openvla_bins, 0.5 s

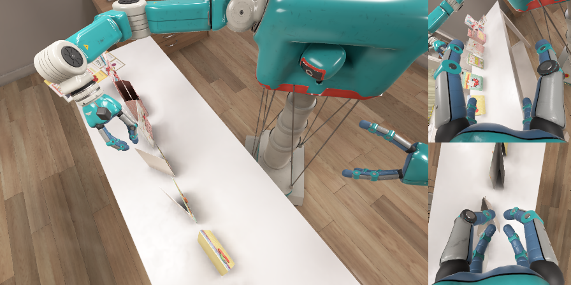R -218 -3 544, 41 74 54, -90 23 37, 23, tips 0 -18 123, 18 0 123, 0 18 123, -18 0 123. L 325 17 471, -68 -28 68, 66 -64 39, 126, tips 0 73 123, 73 0 123, 0 -73 123, -73 0 123. Camera 683, -6 -49 -87

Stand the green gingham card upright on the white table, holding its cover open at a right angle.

148 157 106 135 114 118 46 128 128 128 128 128 128 128 128 128 128 128 128 128 128 128 128 128 128 255 128 128 128 128 128 128 128 128 128 128 128 128
